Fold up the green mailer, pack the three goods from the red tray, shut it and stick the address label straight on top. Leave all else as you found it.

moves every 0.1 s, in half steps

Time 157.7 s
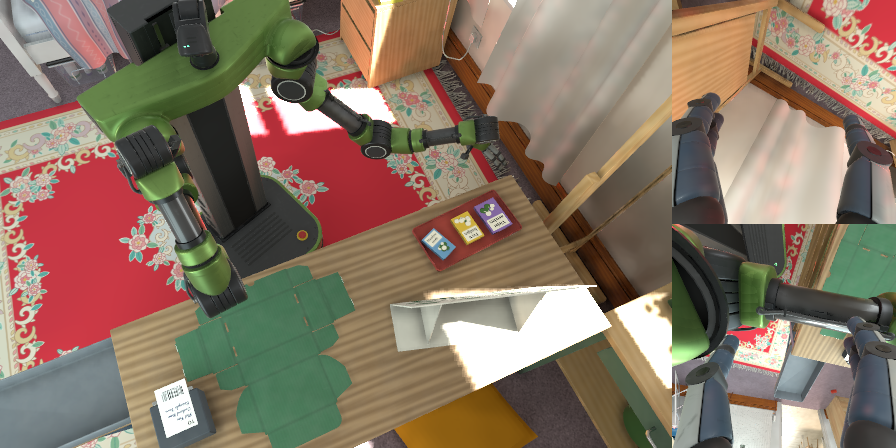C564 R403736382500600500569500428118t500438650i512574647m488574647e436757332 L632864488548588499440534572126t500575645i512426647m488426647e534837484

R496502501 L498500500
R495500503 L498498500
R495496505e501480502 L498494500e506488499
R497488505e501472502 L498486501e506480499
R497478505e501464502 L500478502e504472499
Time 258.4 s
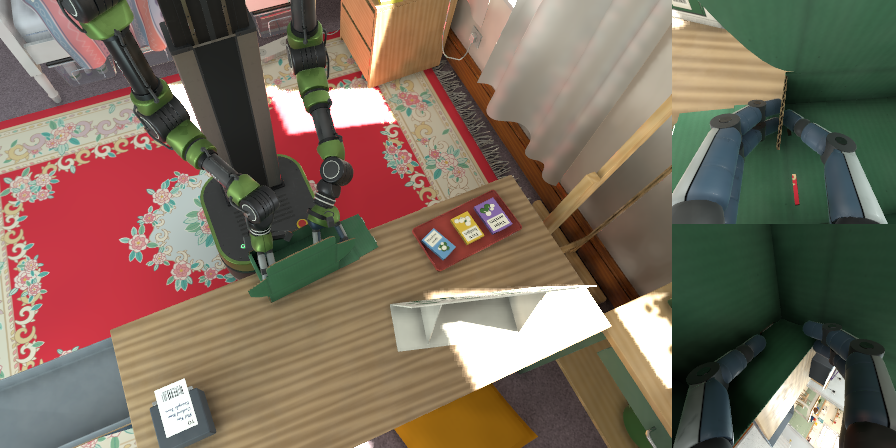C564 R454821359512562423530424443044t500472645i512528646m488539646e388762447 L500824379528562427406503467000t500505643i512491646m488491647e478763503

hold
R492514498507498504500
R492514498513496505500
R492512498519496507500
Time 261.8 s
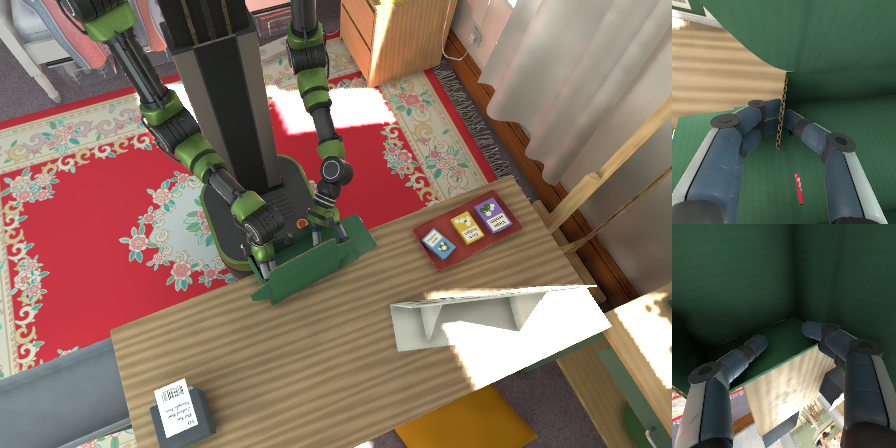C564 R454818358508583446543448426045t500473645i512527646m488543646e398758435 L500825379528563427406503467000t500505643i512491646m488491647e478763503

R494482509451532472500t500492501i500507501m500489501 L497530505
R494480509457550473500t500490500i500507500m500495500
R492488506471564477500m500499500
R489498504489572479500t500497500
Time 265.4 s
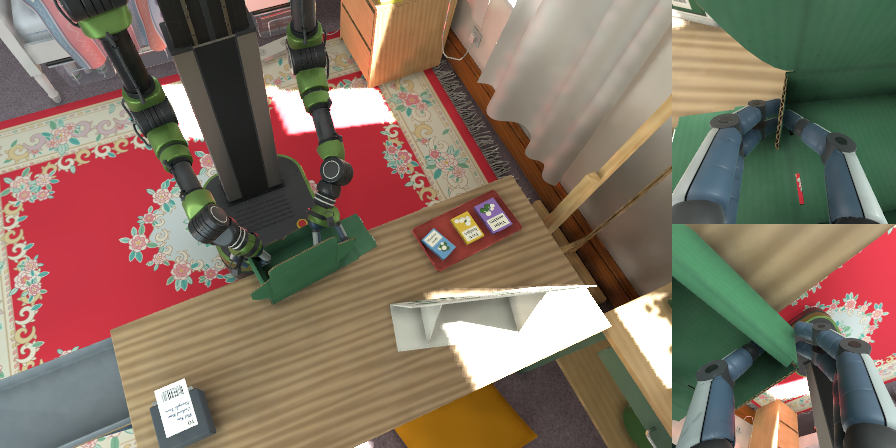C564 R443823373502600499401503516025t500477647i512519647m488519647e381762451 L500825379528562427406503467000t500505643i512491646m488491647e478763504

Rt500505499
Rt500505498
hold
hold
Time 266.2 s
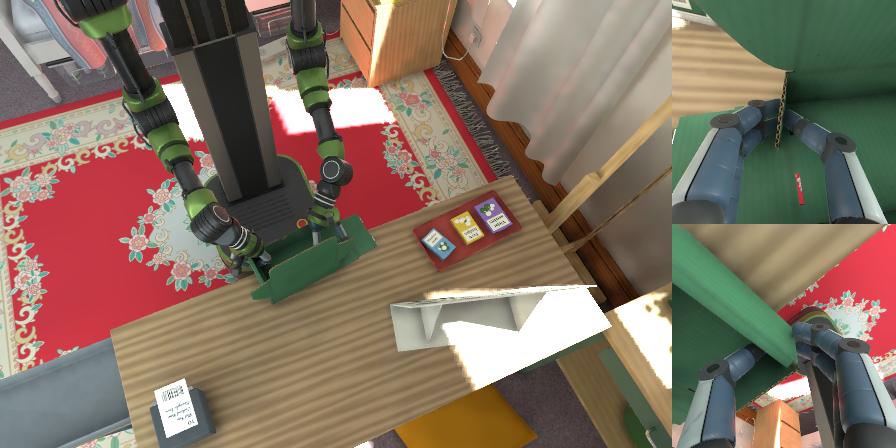C564 R443823373499600500402499520017t500482645i512516646m488516645e381762450 L500825379528562427406503467000t500505643i512491646m488491647e478763504

R511498496509530531500t500520492i500485495m500486495
R512496493511528540500t500497502i500504502m500503502
R514496491514526544500t500491504m500506503
R515496489517524547500t500488504i500507502m500508502
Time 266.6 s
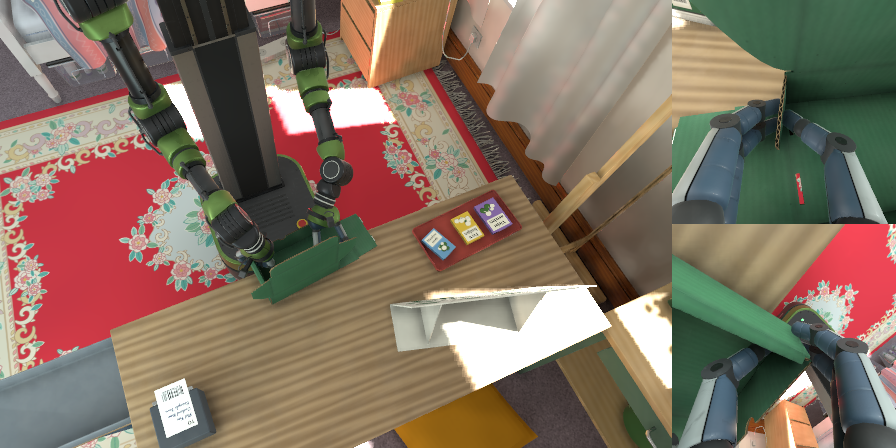C564 R444822372477597509409475534017t500483645i512517647m488517647e387761444 L500825379528562427406503467000t500505643i512491646m488491647e478763504

R513496489521522550500t500492502m500505501
R509494490520518546500t500495501
hold
R503498497505504514500t500499500m500499500
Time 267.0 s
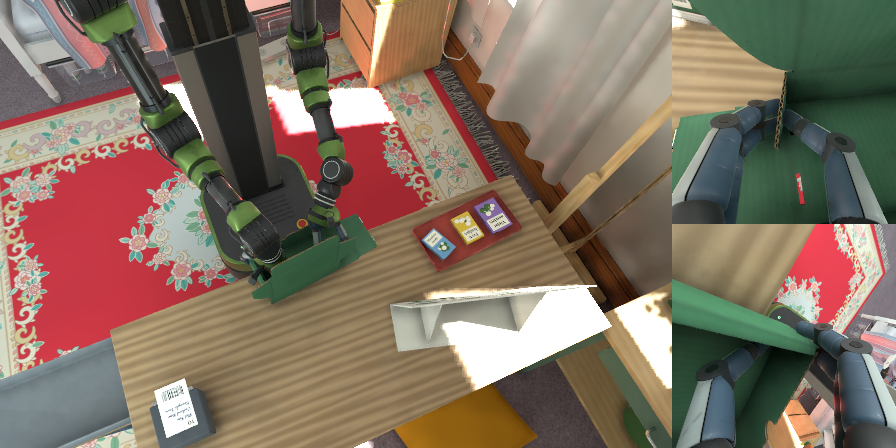C564 R445821371457588521421452539028t500477647i512521648m488522648e399757432 L500825379528562427406503467000t500504643i512491646m488491647e478763504

R500500498t500501499i500499499m500498499
R500502498500500502500i500498499m500497499
hold
Rt500506498i500495498m500494498
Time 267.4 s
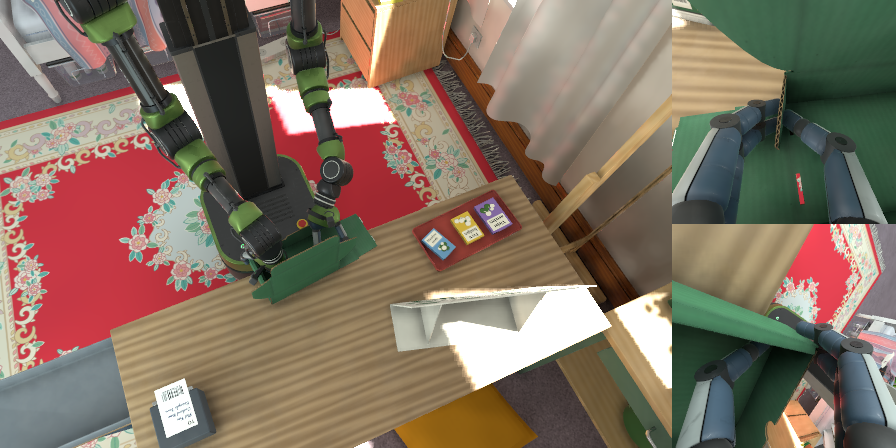C564 R445821371456587521422451539027t500477646i512521647m488521647e400756431 L500825379528562427406503467000t500504643i512491646m488491647e478763504

Rt500512496i500491497m500491497
Rt500516495i500487496m500487496
Rt500513495i500487496
R500502498t500507498i500489497
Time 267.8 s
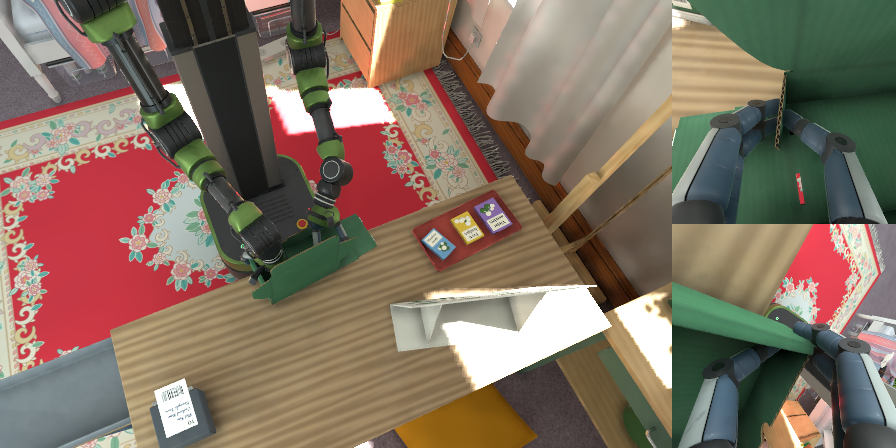C564 R445821371456587521422451539009t500491642i512518646m488515646e400756432 L500825379528562427406503467000t500504643i512491646m488491647e478763504

Rt500502500m500494498
Rt500498501i500493498m500496499
R502502499500500498500t500498501i500494498m500497499
R500502498498502493500t500496502i500496499m500498500
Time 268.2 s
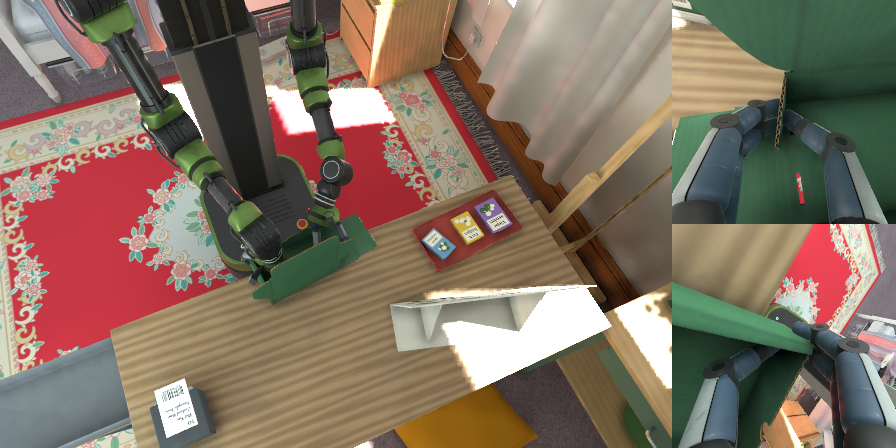C564 R445821371456587521422451539010t500489642i512517647m488515646e399757432 L500825379528562427406503467000t500504643i512491646m488491647e478763504

R498504500496502491500t500494503i500499500m500501501
R498506501494504490500t500493503i500497500
R495508503496504493500t500498502i500495499
R495508503499506498500t500506498i500492497m500493498
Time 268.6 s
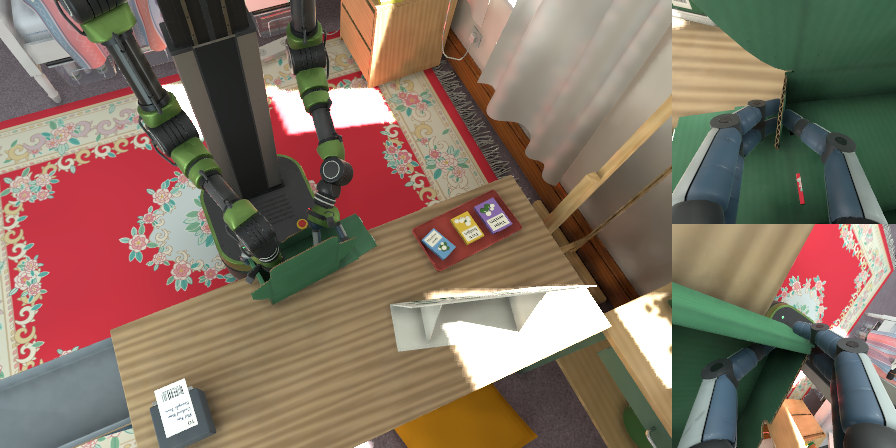C564 R445821372461590519420456541016t500484646i512517647m488516647e397758434 L500825379528562427406503467000t500505643i512491646m488491647e478763504

R493510502501506502500t500516493i500486495m500487495
R493510502504506507500t500523488i500480492m500481492
R496510501506506510500i500482492m500483492
Rt500517491i500482492m500484493
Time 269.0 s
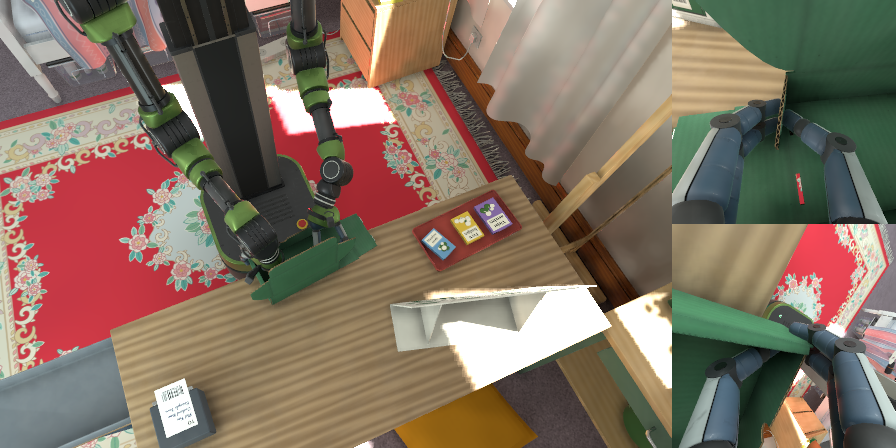C564 R444822372458588522423453543003t500492642i512514646m488510645e398757433 L500825379528562427406504467000t500505643i512491646m488491647e478763504

hold
hold
R496504499500500500500
R496506501496498489500
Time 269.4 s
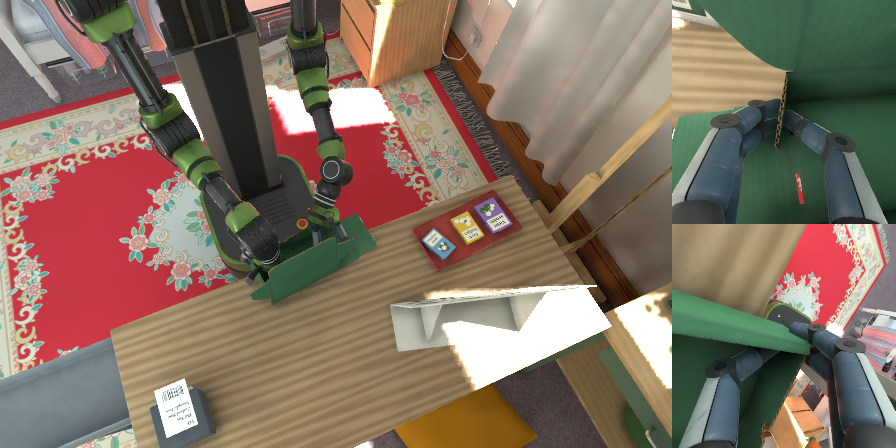C564 R444822372458588523423452542003t500492642i512514646m488510645e398757432 L500825379528562427406504467000t500505643i512491646m488491647e478763504

R494506501491494477500
R494506501487492468500
R494504501486490466500
R496506501484490463500
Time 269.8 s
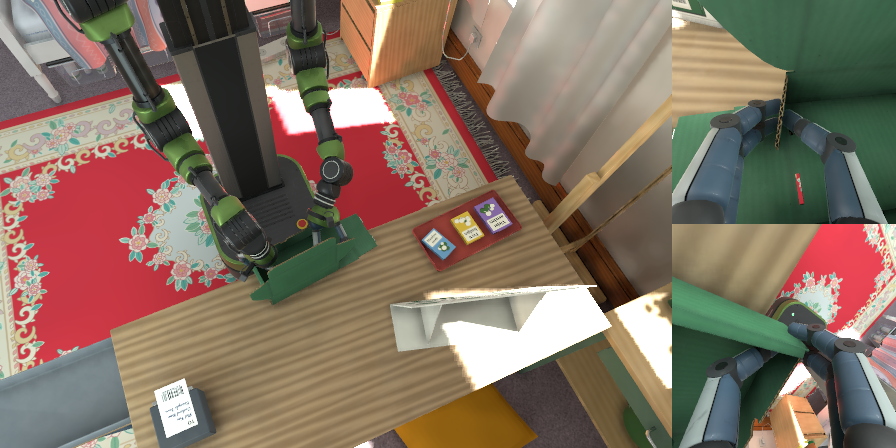C564 R443823372474595515414470540000t500493641i512512645m488508644e392760439 L500825379528562427406504467000t500505643i512491646m488491647e478763504

R496506501484490463500
R496508501485488461500t500514493i500484494m500488495
R496508499485488461500
R496510499485488461500
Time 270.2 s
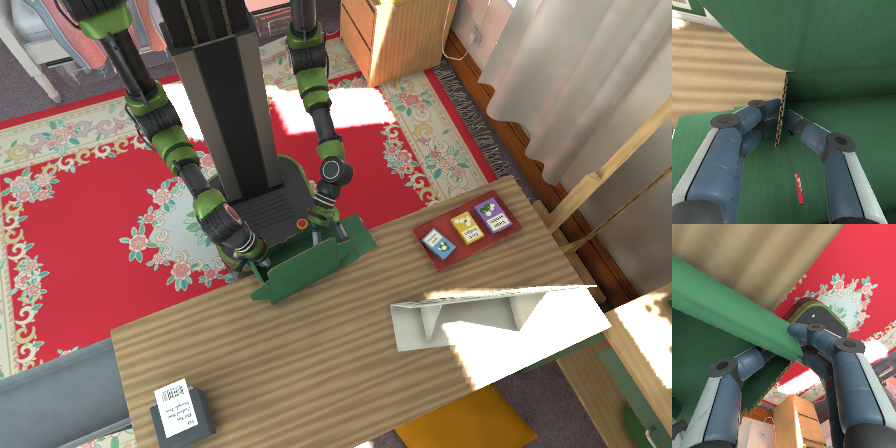C564 R443823373494600506407492535000t500494641i512512645m488507644e384762447 L500825379528562427406504467000t500505643i512491646m488491647e478763503

R496510499486490464500t500512494i500485495m500490496
R498510500490494473500t500511494m500491496
Ri500486495m500492497
Rt500511495m500493497
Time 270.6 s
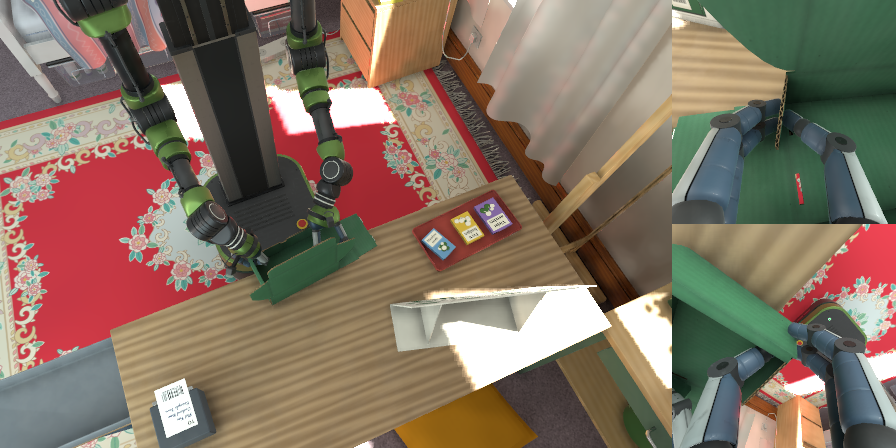C564 R443823373507600500405507531000t500494641i512513645m488506644e380762453 L500825379528562427406504467000t500505643i512491646m488491647e478763503

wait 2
R500508498t500510495i500487495m500494497
R499506498500500500500 L497528505
R499504498t500509496m500495498 L495526505
R498502500
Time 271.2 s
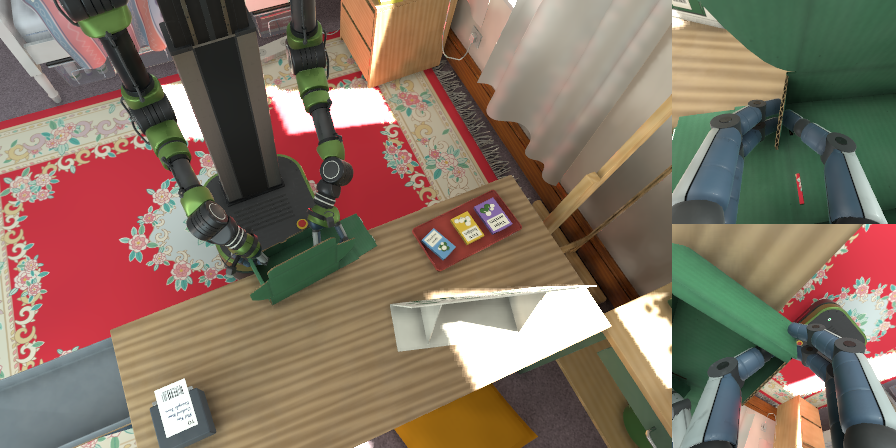C564 R443823373507600500405506531000t500494642i512513645m488506644e380763453 L500824379528563427406504467000t500505643i512491646m488491647e478763503

L495524503503500503500
R498504500500502500500 L495522503502500500500t500484492i500516493m500516493
Ri500489496m500496498 L497520503500500500500t500495498i500506498m500506498
Rt500509495 Lt500501500i500499500m500499500
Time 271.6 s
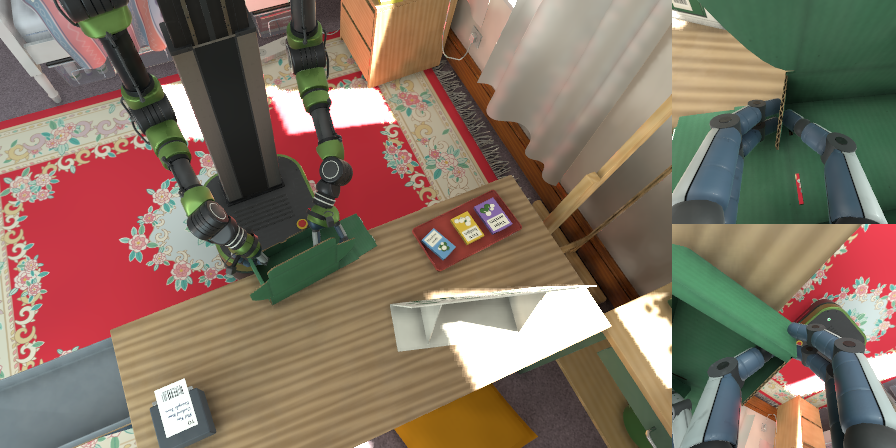C564 R443823373506600500405506532000t500494642i512512645m488506644e380763453 L500825379528562427406504467000t500505644i512491647m488490647e478763504

Rm500496499 Lt500502500i500498500m500498500
Rt500508496 L498512500t500503500i500497500m500497500
Lt500504500i500496500m500496500
Lt500509501i500494500m500493500
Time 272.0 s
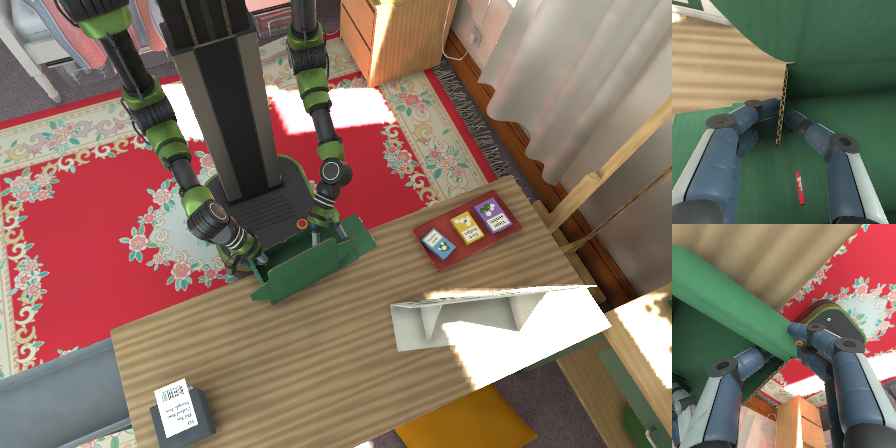C564 R443823373506600500405506532000t500493642i512512645m488506644e380763453 L500826379528563427406503467006t500510644i512487647m488487647e478763504

Lt500508501m500493500
Lt500506501m500493499
L498502500t500503501i500499500m500496500
Lm500498500
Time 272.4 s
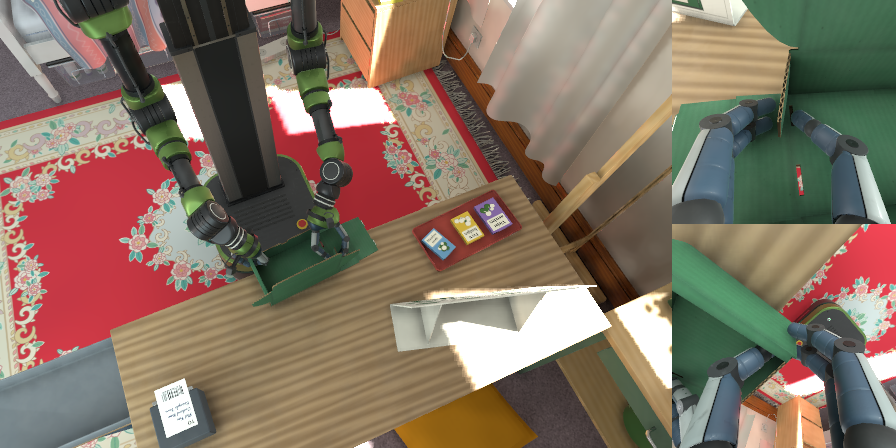C564 R443823373506600500405506532000t500493642i512512645m488506644e380763453 L500826379528563427406503467018t500517645i512483647m488481646e478763504

Ri500490497m500498499 Lm500501501
Rt500506497i500492497m500500499 Lt500501500m500502500
Rt500504498i500493498m500501501
Rt500506497i500492497m500500501 Lm500502500
Rt500505497 L499498498500502500500t500498499i500502499
Rt500507497m500498499 L498488493499504504500t500493498i500506498m500505498
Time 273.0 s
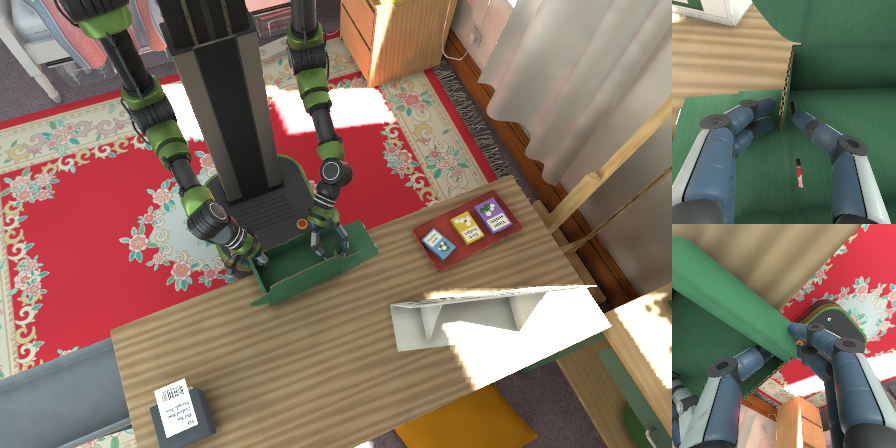C564 R443823373506600500405506532000t500493642i512512645m488507645e380763453 L500826379528563427406503467018t500518645i512483647m488482647e478763504

Rt500508496i500491497m500497498 L499480487499508506500t500488496i500510497m500509497
Rt500509496i500490497m500496498 L499474485500508508500t500486494i500511496m500511496
Rt500504498i500494498m500501500 L499478487501508506500t500504502i500497501m500499501
Rt500504498i500493498 L498486491501504504500t500509504
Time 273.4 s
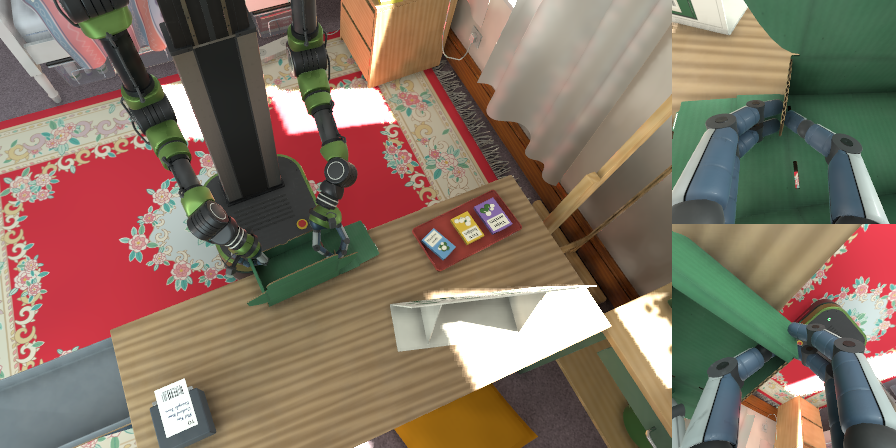C564 R443823373506600500405506532000t500494642i512513646m488507645e380763453 L500822377522564426404500471001t500508642i512491644m488490644e479763502

R498502500t500505497i500492497m500499499 Lt500511505i500492503m500494503
Rt500508497i500491497m500497499 Lt500504501i500497501m500497501
Rt500507497 Lt500495500i500504501m500504501
Li500505500m500505500
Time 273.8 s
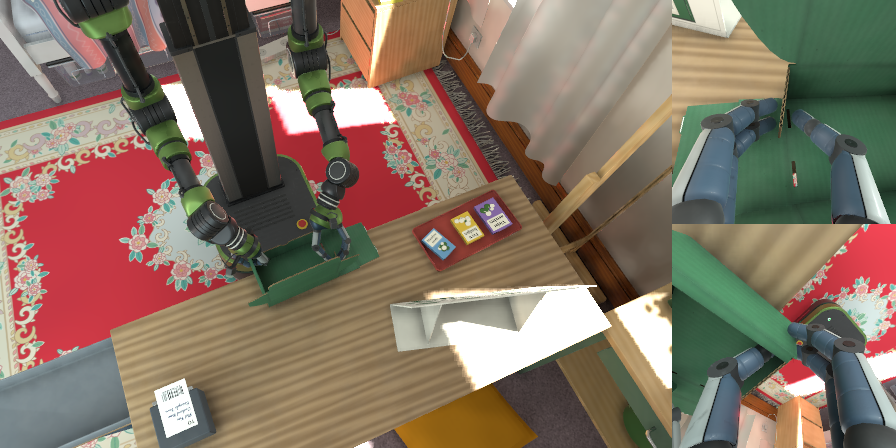C564 R443823373506600500405506532000t500493642i512512645m488507644e380763453 L500821376521564426404499472014t500516646i512485647m488485647e479763501

Rm500498500 Lt500494500i500505500m500506500
Rm500499500 Lt500494500i500506500m500506500
Rt500506498i500492498 Lt500495500i500505500m500506500
Rt500505498 Lt500495500i500506500m500505500
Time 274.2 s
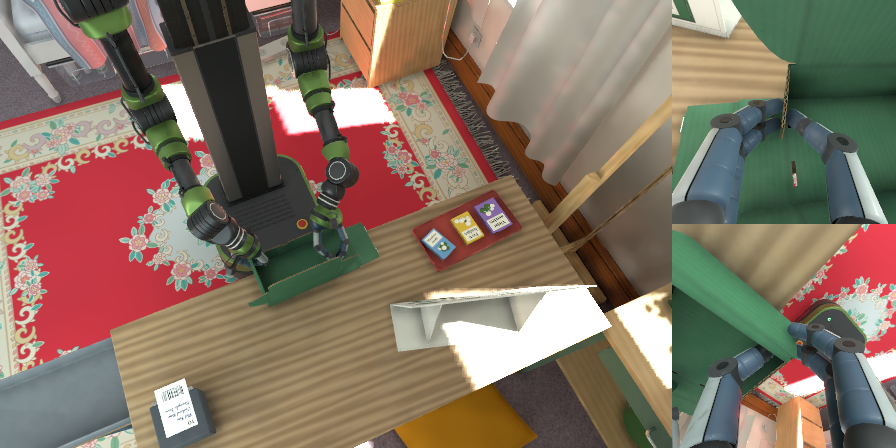C564 R443823373506600500405506532000t500493642i512512646m488507645e380763453 L500821376521564426404499472001t500509646i512491647m488491648e479763501

Ri500493498m500500499 L497504503t500494497i500504498m500505497
Rt500507497i500492497m500499499 L495510505500500498500t500485491i500511494m500512493
L494514507501500496500t500477486i500517490m500518490
Rt500508497i500491497m500498500 L494518507t500477486i500519490m500519490
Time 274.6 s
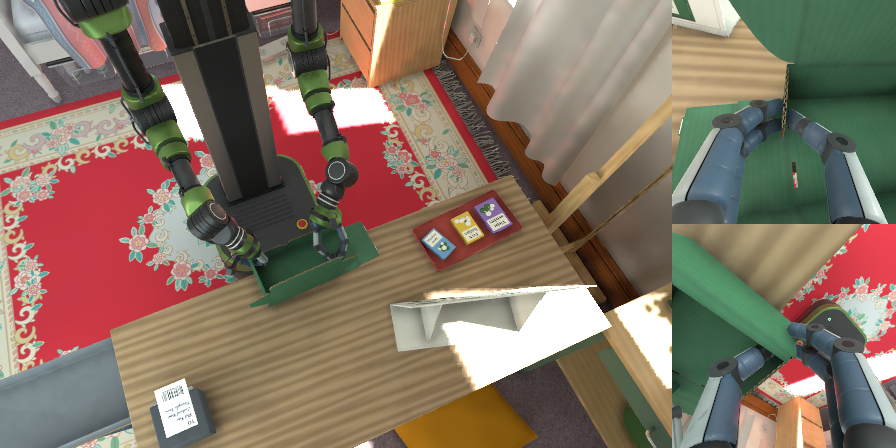C564 R443823372506600500405506532000t500493642i512512646m488507645e380763453 L499822377522564426404500472000t500507645i512493646m488493646e479763502

L495520505m500519490
Rt500507497 L495522503
Rm500499500 L496522501
Rt500505497i500493498 Li500518491
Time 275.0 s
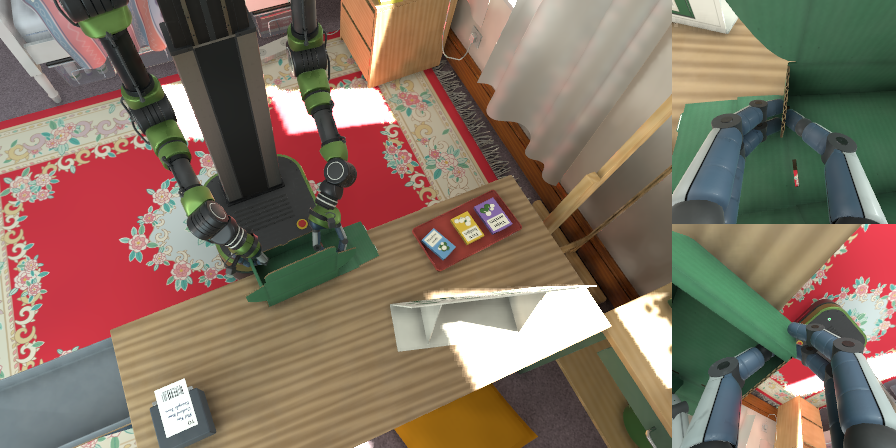C564 R443823373506600500405506532000t500493643i512512646m488507645e380762453 L499824378523563426404501471000t500507644i512493646m488493646e479763502

Rt500504498i500494498m500501500
L498516500
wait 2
Rt500511495i500489496m500495498
Rt500518490i500483493m500488495
Rt500519488i500482492m500488494 L498512500
Ri500481492m500489495 L498508501500500500500
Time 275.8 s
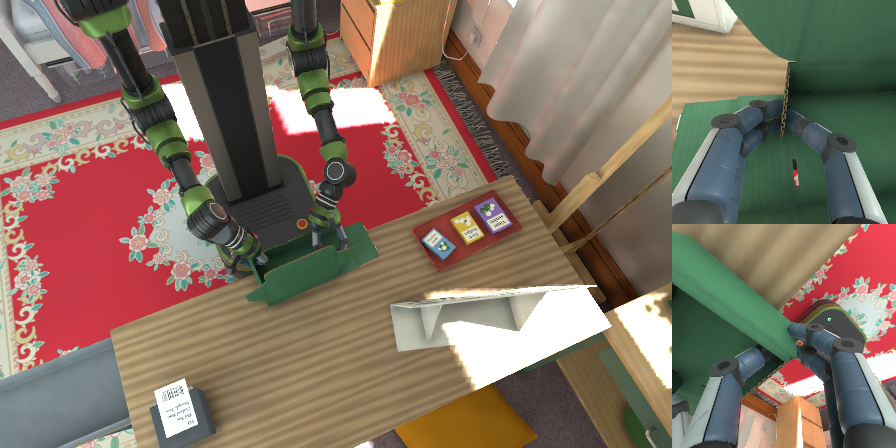C564 R443823373506600500405506532000t500494642i512512646m488506644e380763453 L499824378523563426404501472000t500506644i512493645m488493646e479763502

L496506501t500489494i500509496m500511495
Rt500518489 Lt500499500i500501500m500501500
Rm500490496 L496506501500502500500t500501500i500499500m500499500
Lt500502500i500498500m500497500
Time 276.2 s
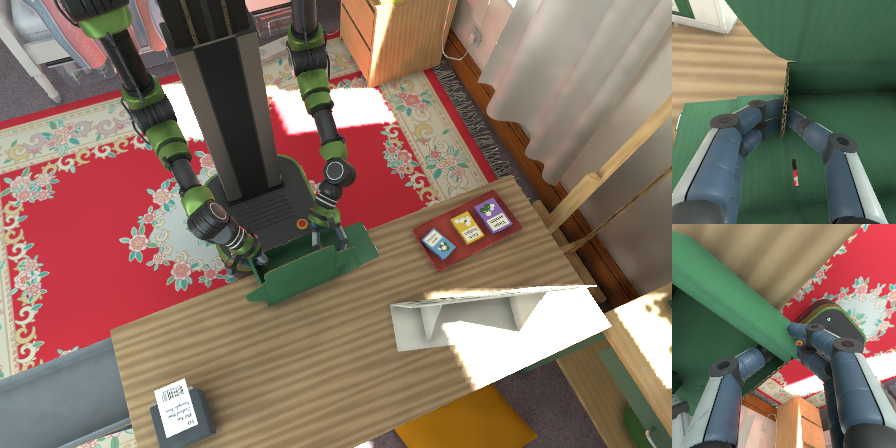C564 R443823373506600500405506532000t500495642i512512646m488506644e380763453 L499824378523562425404501472000t500508645i512491646m488491647e479763502

Lt500503500i500497500m500496500
Lt500507500i500493500m500492500
Lt500508500i500493500
Rt500516491i500482493m500492497 Lt500506501
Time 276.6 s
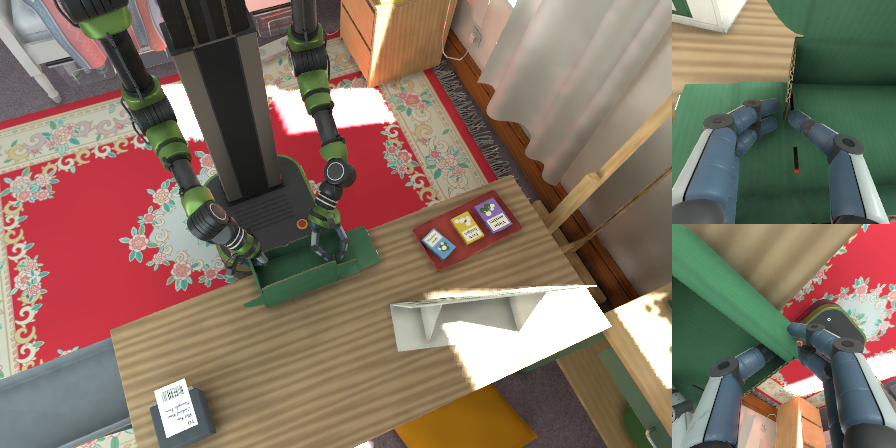C564 R443823372506600500405506532000t500495642i512512646m488505645e380763453 L499824378522563425404501472012t500515645i512486646m488485647e479763502

Rt500511494i500486494m500496498 Lm500498500
Li500499501
Lt500501500
Rt500512494i500486495
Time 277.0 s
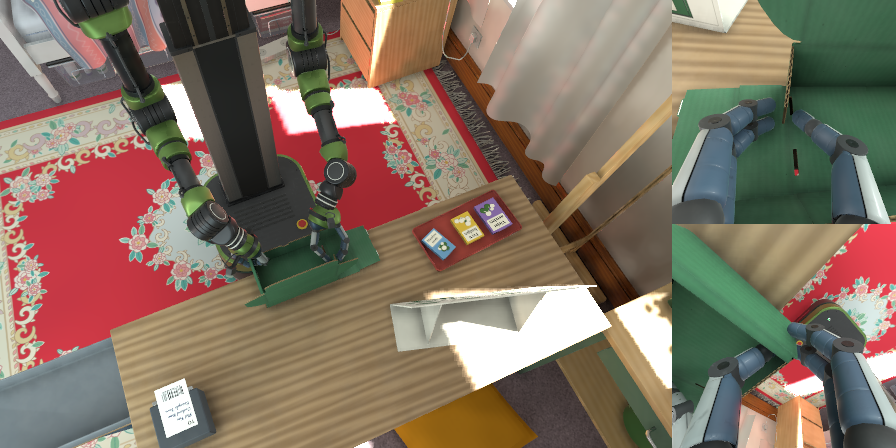C564 R443823372506600500405506532000t500494642i512512646m488506645e380763453 L499824378522563425404501472018t500518646i512483647m488483647e479763502

hold
L498500500
hold
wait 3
L500498490500502500500t500498499i500502499m500502499
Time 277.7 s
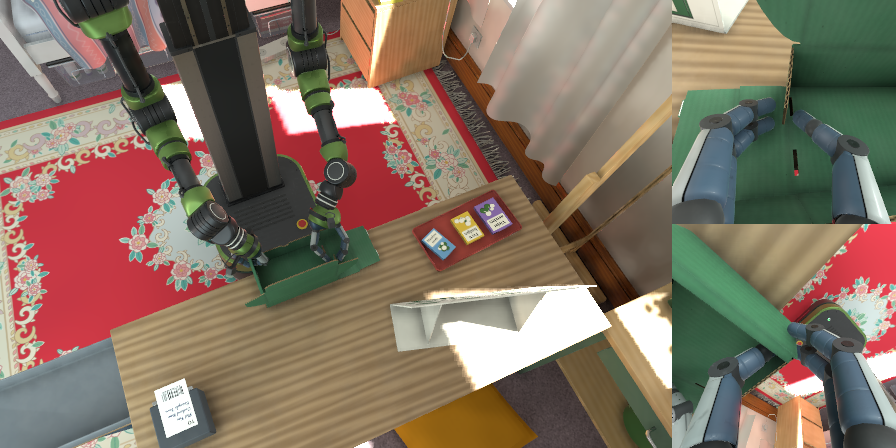C564 R443823372506600500405506532000t500494642i512512646m488506645e380763453 L499824377522563425404501472018t500518645i512483647m488483647e479763502

L505492481501504502500t500494498i500506498m500505498
L506488473501506502500t500498499i500502499m500502499
L507488471501506504500t500494498i500505498m500505498
L503492480501506502500t500491496i500508497m500508497
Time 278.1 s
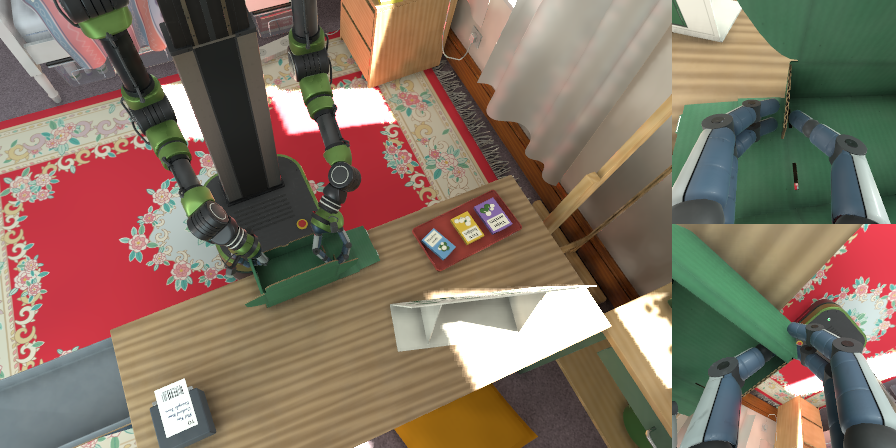C564 R443823372506600500405506532000t500494642i512512646m488506645e380763453 L500822373519563425403499475008t500513643i512488645m488488645e480763498

Lt500490497
L499500498t500506503i500495502m500495502
Rt500513493i500485494m500495498 Lt500505503i500497502m500496502
Rt500512494i500486494m500496499 Lt500495498i500505499m500504499
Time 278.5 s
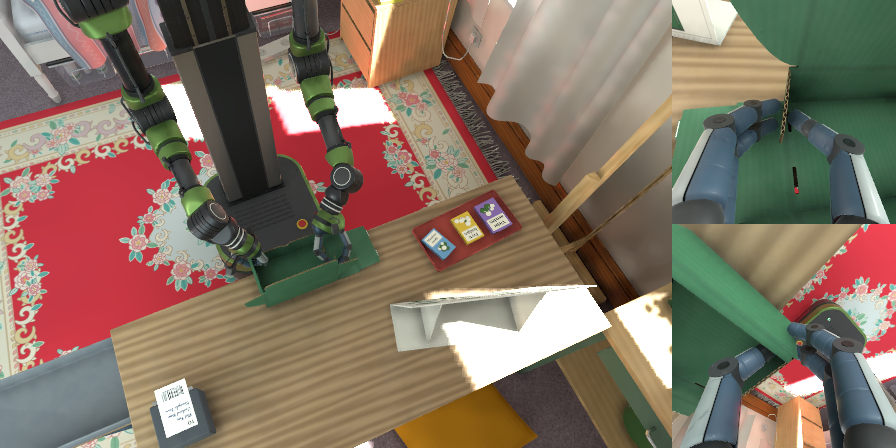C564 R443823373506600500405506532000t500494642i512512646m488506645e380763453 L500821372517564425403499476009t500513644i512488646m488487645e480763497

Lt500481490i500515494m500515494
Lt500500501i500500501m500500501
Lt500503502i500499501m500498501
Lt500494498i500506498m500505498
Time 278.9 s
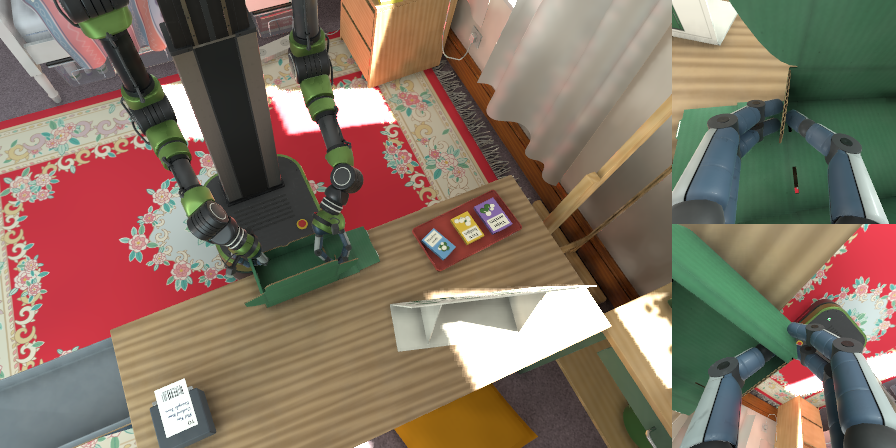C564 R443823373506600500405506532000t500494642i512512646m488506645e380763453 L500821372518564425403499476003t500510644i512491645m488490645e480763497

Lt500483491i500514494m500513494
Lt500481489i500516492m500516493
hold
L495506503t500483491i500515493
L495510505500500498500
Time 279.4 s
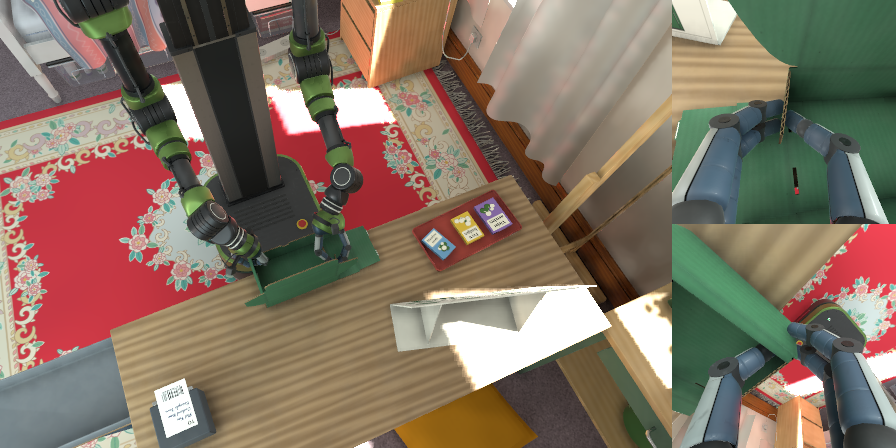C564 R443823373506600500405506532000t500494642i512512646m488506645e380763453 L500822373518564425403499476000t500507642i512493645m488492644e480763497

L494514507
L495514505501500496500
Rt500515492i500484493m500494497 L495516505
Rt500517490i500482492m500492496 L495518503
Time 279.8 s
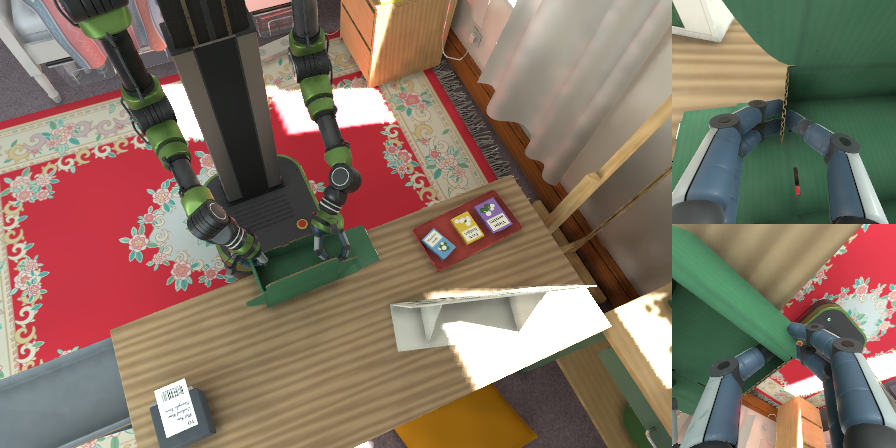C564 R443823372506600500405506532000t500494642i512512646m488506645e380762453 L500823373519564425403501476000t500507642i512493645m488492644e480763497

Rt500519488i500480491m500490495 L496522501
Rt500519489m500491496 L496524499
Rt500516490i500482492m500493497
Rt500512494i500486494m500497499
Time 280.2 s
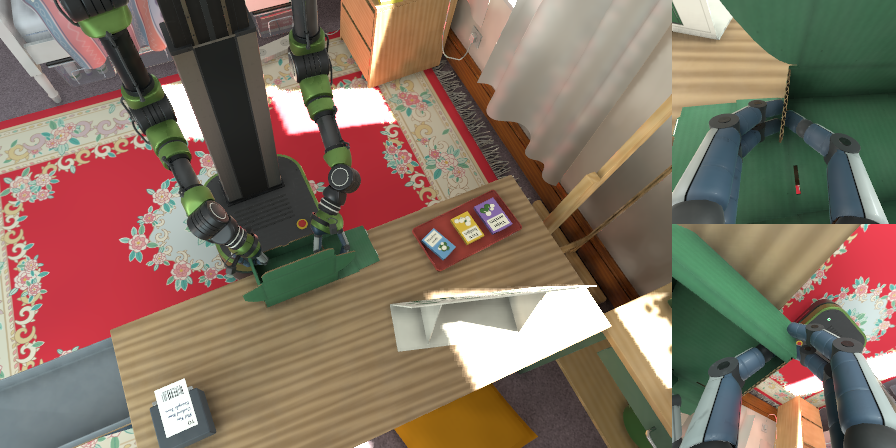C564 R443823373506600500405506532000t500494642i512512646m488505645e380762453 L500824374519563425403501476000t500506642i512493644m488492644e480762497

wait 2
R496504499500498502500t500506497i500493497m500498499
R496504499499498504500t500501500i500499500m500499500
R494504499499496506500t500499500i500501500m500501500
R494504499497494505500
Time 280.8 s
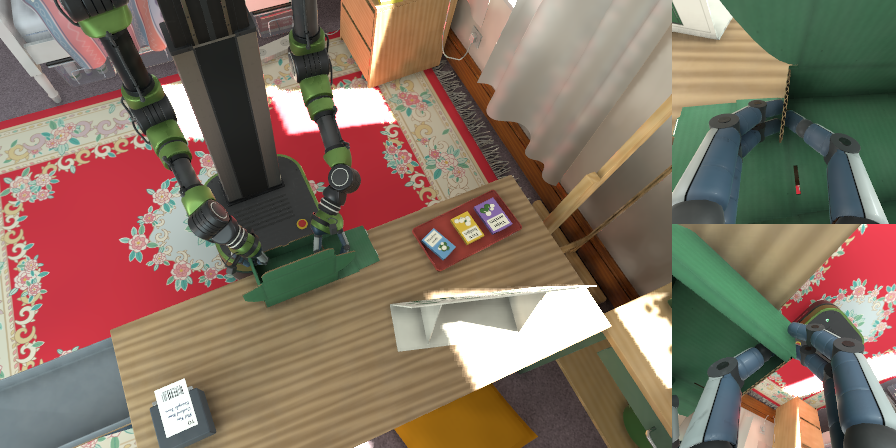C564 R443823373504600500405504531000t500492643i512513646m488506645e380762453 L500824374519563425403501476000t500506642i512493644m488492644e480763497

R492504498494482507500t500499499i500502500m500502500
R493506496492470508500t500501499i500501500m500501500
R492506492489456510500t500491500i500509500m500512500
R493506488486444509500t500488502i500507500m500513501
